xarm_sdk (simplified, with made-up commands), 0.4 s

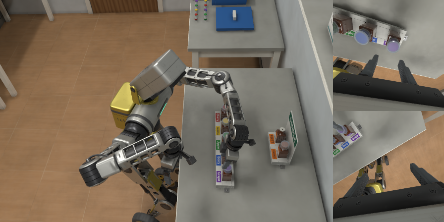R 281 -290 325, 0 0 -100, 0 -100 0, 110. L 433 -92 164, -23 -8 -97, 34 -94 0, 53. Base. Camera 588 -893 1469, -30 58 -76, 92 37 -8
right.set_servo_cartesian([281.1, -290.5, 325.5, -180.0, 0.0, 0.0])
right.set_gripper_position(850)
left.set_servo_cartesian([433.0, -91.9, 163.6, 180.0, 14.0, 20.1])
left.set_gripper_position(410)
base.move(0.0, 0.0, 0.0)

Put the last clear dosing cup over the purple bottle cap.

right.set_servo_cartesian([280.7, -290.3, 325.7, -180.0, 0.0, 0.0])
left.set_servo_cartesian([365.3, -90.4, 217.5, 180.0, 0.8, 20.2])
